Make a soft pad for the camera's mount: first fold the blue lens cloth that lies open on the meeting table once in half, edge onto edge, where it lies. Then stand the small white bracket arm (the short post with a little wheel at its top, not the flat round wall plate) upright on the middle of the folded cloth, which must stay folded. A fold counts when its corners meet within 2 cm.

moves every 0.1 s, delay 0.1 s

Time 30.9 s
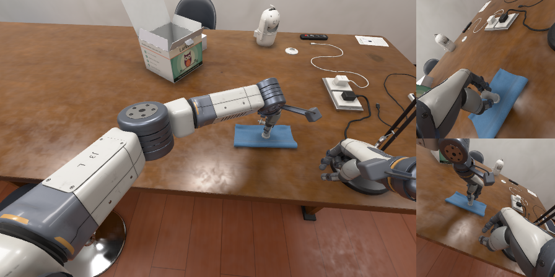C552 R567599303479597511513492599001t515535624i516558625m506544574r490540566l478539560e610530221 L547617353500600500453500412015t516470625i524439626m506440625r490458559l478459554e473563302

L500500500t501491498i499506499m500502499
Lt501489497i499507498m500503499r500499498l500500499
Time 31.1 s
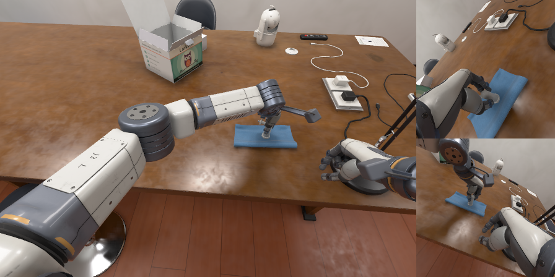C552 R567599303480597511513492599001t515535624i516558625m506544574r490540566l478539560e610530221 L547618353501600501452501412015t516470625i524440626m506441625r490458560l478459554e473564302

L500499500t501489497i498508498m500504499l500499498
Li498508497r500499497
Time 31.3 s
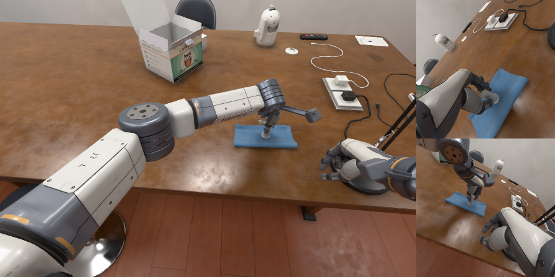C552 R568599303479597511513492599001t515535624i516558625m506544574r490540566l478539560e610530221 L547618353500600500453500412014t516469624i524439626m506441625r490458559l478459554e473563302

Ll500499498
hold
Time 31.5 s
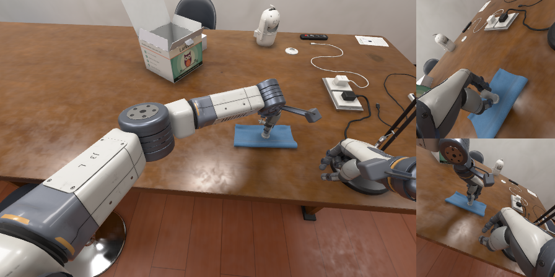C552 R567599303479597511513492599001t515535624i516558625m506544574r490540566l478539560e610530221 L547617353500600500453500412014t516469624i524440626m506442625r490457558l478459552e473563302

Lt501491498i499506498m500502499
Lt501497499i500502499m500501499
